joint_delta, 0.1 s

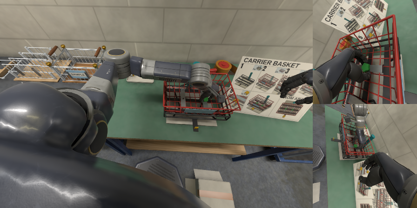R joints 52 83 -56 68 102 -99 -56, 525 -285 278, 0 0 -100, 26 97 0, 30, tips 15 24 124, 21 70 125, 4 69 125, -13 70 122, -27 72 109. L joints 20 77 -91 90 52 -61 44, 519 -37 111, 0 1 -100, -84 55 1, 32, tips 15 -23 124, 24 -70 126, 6 -70 126, -10 -41 66, -21 -39 59. Torso joints 620. Base. Head 28 58. Camera 95 30 617, 47 25 -85, 46 -89 0

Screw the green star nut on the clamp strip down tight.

R501499500501500500500499t500500500i500499500m500500500r500500500l500501500 L516504497494546540414477t500487500i500511500m500507500r500500500l499500499 B500500500
